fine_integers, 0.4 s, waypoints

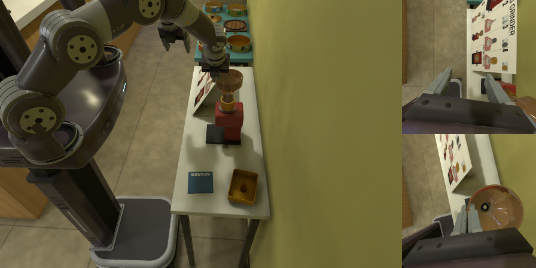R 442 247 312, 4 41 -91, 100 -9 1, 6. L 289 373 369, 8 38 -92, 98 -21 0, 76. Base. Camera 428 -558 862, -4 68 -73, 100 4 -3
44250,24705,31154,-20839,-19096,-4555,619,28878,37279,36886,-22175,-17987,-4422,7555,0,0,0

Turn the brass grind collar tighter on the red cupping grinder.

44192,24740,30418,-20841,-19105,-4569,0,28887,37285,36884,-22175,-17988,-4427,7555,-14,1,0
